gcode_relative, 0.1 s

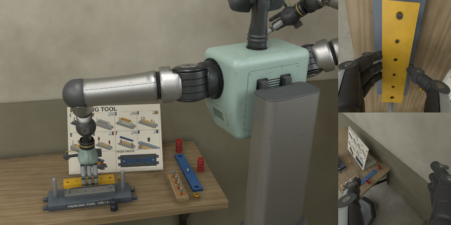R 411 -345 632, 71 33 -62, 51 -85 14, 126, tips 0 -75 145, 23 74 147, 0 74 147, -23 74 147. L 461 457 97, 0 0 -100, 96 -27 0, 42, tips 0 31 144, 23 -29 146, 0 -29 146, -23 -28 147. Base. Camera -1102 933 1106, 81 -43 -41, -47 -88 1

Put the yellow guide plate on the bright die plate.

T2 G91 G1 X0.3 Y0.1 Z-2.3 A0.0 B0.0 C0.0 S27.1
